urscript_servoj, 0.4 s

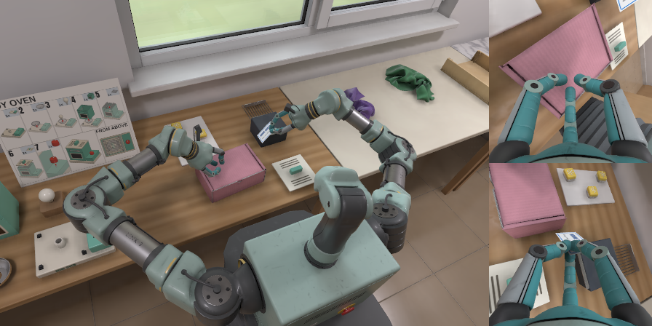R joints 65 54 -51 100 -105 78 -127, 572 -201 146, 35 66 -67, 83 -55 -11, 0, tips 0 -6 145, 4 3 146, -8 3 146. L joints 92 40 -90 105 -94 65 -41, 508 44 118, 9 -60 -80, 5 -80 60, 14, tips 0 15 147, 13 -7 147, -13 -8 146. Torso joints 269. Base. Camera -146 282 975, 56 -29 -77, -40 -92 6
servoj([1.1407, 0.9350, -0.8817, 1.7396, -1.8389, 1.3600, -2.2198]) # right
rq_move(255) # right
set_thumb([0.000, -0.006, 0.145]) # right
set_index([0.004, 0.003, 0.146]) # right
set_middle([-0.008, 0.003, 0.146]) # right
servoj([1.6086, 0.6919, -1.5761, 1.8360, -1.6408, 1.1277, -0.7144]) # left
rq_move(230) # left
set_thumb([0.000, 0.015, 0.147]) # left
set_index([0.013, -0.007, 0.147]) # left
set_middle([-0.013, -0.008, 0.146]) # left
set_torso([0.269])
set_base([0.000, 0.000, 0.0000])

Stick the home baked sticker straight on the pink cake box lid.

servoj([1.1304, 0.7875, -0.9191, 2.0048, -2.0837, 1.3399, -1.8476]) # right
rq_move(218) # right
set_thumb([0.000, 0.012, 0.133]) # right
set_index([-0.020, -0.012, 0.126]) # right
set_middle([0.016, -0.010, 0.127]) # right
servoj([1.6052, 0.6921, -1.5774, 1.8362, -1.6429, 1.1245, -0.7140]) # left
rq_move(229) # left
set_index([0.013, -0.008, 0.147]) # left
set_middle([-0.013, -0.008, 0.147]) # left
set_torso([0.271])
set_base([0.000, 0.000, -0.0005])
